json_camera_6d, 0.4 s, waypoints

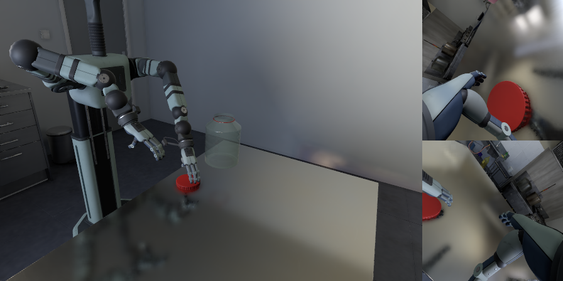R -222 47 870, -3 91 40, 87 22 -44, 81, tips 13 -31 89, 18 110 89, 3 110 91, -11 111 88. L -100 148 1075, -3 92 40, -38 -38 84, 81, tips 12 30 89, 18 -109 90, 3 -110 92, -11 -110 89. Camera 1410, 3 -91 -40
{"right": {"position": [-0.222, 0.047, 0.870], "rotation": [0.487, -0.340, 0.804, 0.873, 0.218, -0.437], "gripper": 0.081, "thumb": [0.013, -0.031, 0.089], "index": [0.018, 0.110, 0.089], "middle": [0.003, 0.110, 0.091], "ring": [-0.011, 0.111, 0.088]}, "left": {"position": [-0.100, 0.148, 1.075], "rotation": [-0.924, 0.124, -0.362, -0.382, -0.377, 0.844], "gripper": 0.081, "thumb": [0.012, 0.030, 0.089], "index": [0.018, -0.109, 0.090], "middle": [0.003, -0.110, 0.092], "ring": [-0.011, -0.110, 0.089]}}

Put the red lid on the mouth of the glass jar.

{"right": {"position": [-0.222, 0.047, 0.870], "rotation": [0.488, -0.339, 0.805, 0.873, 0.218, -0.437], "gripper": 0.081, "thumb": [0.013, -0.031, 0.089], "index": [0.018, 0.110, 0.089], "middle": [0.003, 0.110, 0.091], "ring": [-0.011, 0.111, 0.088]}, "left": {"position": [-0.100, 0.170, 1.082], "rotation": [-0.924, 0.125, -0.361, -0.382, -0.355, 0.854], "gripper": 0.081, "thumb": [0.012, 0.026, 0.094], "index": [0.018, -0.103, 0.096], "middle": [0.003, -0.101, 0.099], "ring": [-0.011, -0.100, 0.097]}}
